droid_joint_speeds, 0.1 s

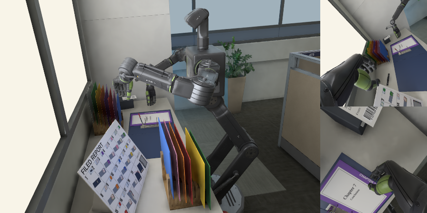R joints 21 83 -48 94 95 -60 94, 358 -418 70, 3 77 -63, 3 -63 -77, 14, tips 15 33 124, 21 61 125, 4 62 126, -12 61 122, -28 63 109. L joints 96 75 -78 100 130 -69 -46, 441 272 392, 9 -23 -97, -33 91 -25, 29, tips 15 -25 124, 21 -69 125, 4 -69 125, -12 -70 122, -27 -72 109. Torso joints 445. Base. Camera 314 1376 775, -2 -92 -38, -100 5 -7

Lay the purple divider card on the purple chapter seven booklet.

[0.41, -0.11, 0.21, 0.47, -0.65, -0.42, 0.29, 0.87, 0.000, 0.000, 0.000, 0.000, 0.000, 0.000, 0.000, 0.000, 0.000, 0.000, 0.000, 0.000, 0.000, 0.000, 0.000, 0.00, 0.00, 0.00, 0.00, 0.00, 0.00, 0.01, 0.70, 0.000, 0.000, 0.000, 0.000, 0.000, 0.000, 0.000, 0.000, 0.000, 0.000, 0.000, 0.000, 0.000, 0.000, 0.000, 0.000, 0.000, 0.000, 0.00]
